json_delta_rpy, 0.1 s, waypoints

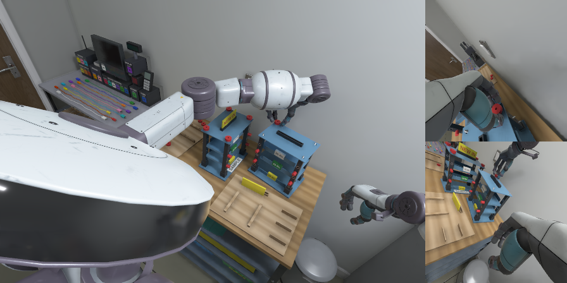R 732 -244 197, 1 0 -100, 67 74 1, 31, tips 22 32 153, 33 84 154, 9 83 154. L 902 193 270, 0 1 -100, 1 -100 -1, 29, tips 21 -33 153, 34 -82 155, 9 -83 155. Base. Camera 68 -180 890, 54 51 -67, 72 -69 5

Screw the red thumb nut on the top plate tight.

{"right": {"position": {"x": -0.1, "y": 0.3, "z": -0.7}, "rotation": {"roll": 0.1, "pitch": -0.1, "yaw": 0.0}, "thumb": {"thumb_x": -0.1, "thumb_y": 0.2, "thumb_z": -0.1}, "index": {"index_x": 0.0, "index_y": -0.1, "index_z": 0.0}, "middle": {"middle_x": 0.0, "middle_y": -0.1, "middle_z": 0.0}}, "left": {"position": {"x": -0.8, "y": 1.0, "z": -2.1}, "rotation": {"roll": -0.4, "pitch": 0.2, "yaw": -0.3}, "grip": 0.13, "thumb": {"thumb_x": 0.0, "thumb_y": -7.1, "thumb_z": 0.0}, "index": {"index_x": 0.0, "index_y": 9.5, "index_z": 0.0}, "middle": {"middle_x": 0.0, "middle_y": 6.8, "middle_z": 0.0}}, "base": {"forward": -0.1, "left": 0.3, "turn_left": 0.0}}
